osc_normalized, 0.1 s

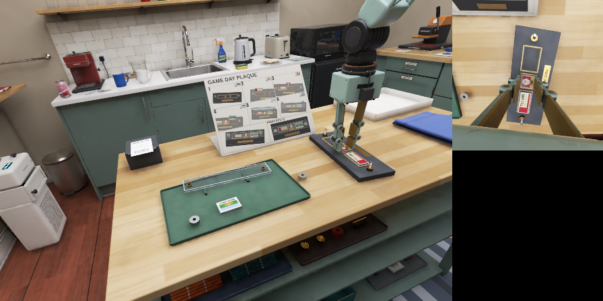R 870 15 48, 0 0 -100, -15 -99 0, 37. Camera 331 615 464, 83 -26 -50, -34 -94 -9

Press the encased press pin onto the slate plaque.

[0.000, 0.000, 0.000, 0.000, 0.000, 0.000, 0.69]
